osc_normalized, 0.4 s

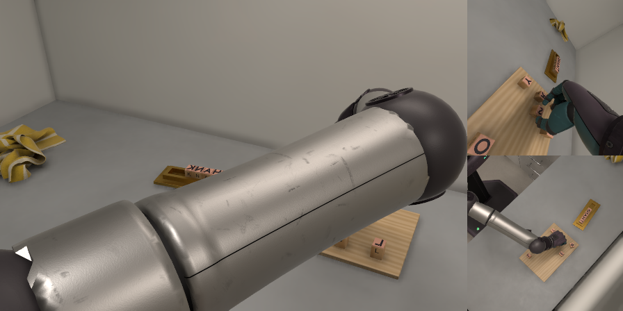R 719 7 51, 21 -1 -98, 4 100 0, 16, tips 16 25 124, 15 69 126, 7 44 74, -10 40 66, -21 39 59. Base. Camera -42 -206 589, 78 38 -50, 43 -90 -2

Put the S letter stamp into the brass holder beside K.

[0.000, 0.004, -0.041, 0.000, 0.000, 0.000, 0.84, -0.004, 0.012, 0.000, 0.001, -0.065, -0.005, 0.000, 0.000, 0.000, 0.000, 0.000, 0.000, 0.000, 0.000, 0.000, 0.000, 0.000, 0.000]
